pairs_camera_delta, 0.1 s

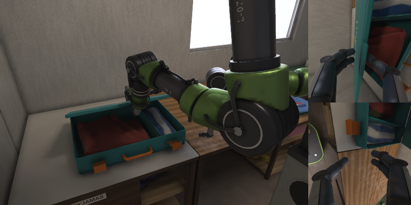R 174 98 832, -28 50 82, -41 -83 37, 54, tips 0 -36 145, 12 35 147, -12 35 147. L -88 -4 795, -31 15 94, 23 97 -8, 24, tips 0 22 145, 12 -19 146, -12 -19 146. Base. Camera 620, -1 -89 -46

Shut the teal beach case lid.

R: grip=+1 thumb thumb_x=+0 thumb_y=-1 thumb_z=+0 index index_x=+0 index_y=+0 index_z=+0 middle middle_x=+0 middle_y=+0 middle_z=+0 | L: position x=+7 y=+32 z=-1 rotation rx=-0.5 ry=+0.0 rz=+0.0 grip=-3 thumb thumb_x=+0 thumb_y=-3 thumb_z=-1 index index_x=+0 index_y=+0 index_z=+0 middle middle_x=+0 middle_y=+0 middle_z=+0 | base forward=+0 left=+0 turn_left=+0.0
